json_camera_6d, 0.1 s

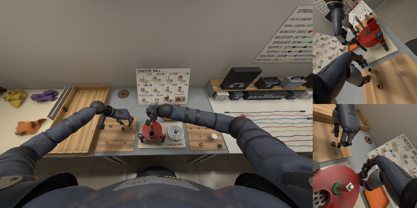R -28 89 720, 1 58 81, -64 -62 45, 28, tips 14 25 124, 24 69 125, 6 69 125, -10 41 57, -22 42 51. L -202 128 725, 0 58 81, -98 15 -11, 29, tips 15 -24 124, 24 -69 125, 7 -69 125, -10 -40 66, -21 -39 60. Base. Head 0 54. Camera 1626, 0 -58 -81
{"right": {"position": [-0.028, 0.089, 0.720], "rotation": [-0.771, 0.521, -0.366, -0.637, -0.624, 0.453], "gripper": 0.028, "thumb": [0.014, 0.025, 0.124], "index": [0.024, 0.069, 0.125], "middle": [0.006, 0.069, 0.125], "ring": [-0.010, 0.041, 0.057], "little": [-0.022, 0.042, 0.051]}, "left": {"position": [-0.202, 0.128, 0.725], "rotation": [0.184, 0.800, -0.571, -0.983, 0.150, -0.106], "gripper": 0.029, "thumb": [0.015, -0.024, 0.124], "index": [0.024, -0.069, 0.125], "middle": [0.007, -0.069, 0.125], "ring": [-0.010, -0.040, 0.066], "little": [-0.021, -0.039, 0.060]}, "base": [0.000, 0.000, 0.000], "head": [0.000, 0.948]}

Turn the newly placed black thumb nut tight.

{"right": {"position": [-0.028, 0.089, 0.719], "rotation": [-0.480, 0.712, -0.512, -0.877, -0.391, 0.278], "gripper": 0.030, "thumb": [0.014, 0.024, 0.124], "index": [0.024, 0.070, 0.125], "middle": [0.006, 0.070, 0.125], "ring": [-0.010, 0.041, 0.061], "little": [-0.021, 0.039, 0.054]}, "left": {"position": [-0.202, 0.128, 0.725], "rotation": [0.184, 0.800, -0.571, -0.983, 0.150, -0.106], "gripper": 0.030, "thumb": [0.015, -0.024, 0.124], "index": [0.024, -0.069, 0.125], "middle": [0.007, -0.069, 0.125], "ring": [-0.010, -0.040, 0.067], "little": [-0.021, -0.039, 0.059]}, "base": [0.000, 0.000, 0.000], "head": [-0.001, 0.948]}
